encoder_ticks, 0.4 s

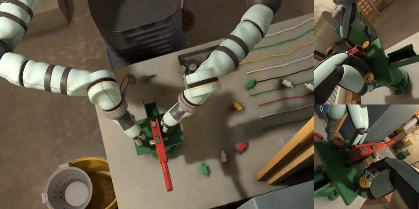R joints 92 55 -79 101 85 -71 77, 569 -104 219, -1 0 -100, 96 28 -1, 21, tips 12 24 104, 21 57 105, 5 58 105. L joints 86 39 -65 79 111 -69 7, 570 8 218, 0 2 -100, -40 92 2, 18, tips 17 -24 104, 20 -55 104, 4 -56 105. Torso joints 245. Base. Camera 879 -21 1303, -33 0 -94, 26 96 -9
3097,2679,1151,3193,3015,1238,2924,21,12,24,104,21,57,105,5,58,105,3029,2492,1310,2945,3308,1263,2132,18,17,-24,104,20,-55,104,4,-56,105,245,0,0,2048

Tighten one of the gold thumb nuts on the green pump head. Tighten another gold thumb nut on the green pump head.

3210,2571,1034,3148,3109,942,3525,22,12,22,104,20,58,105,5,59,104,3044,2343,1406,2618,3633,922,1634,18,18,-23,104,20,-56,104,4,-56,105,246,0,0,2048
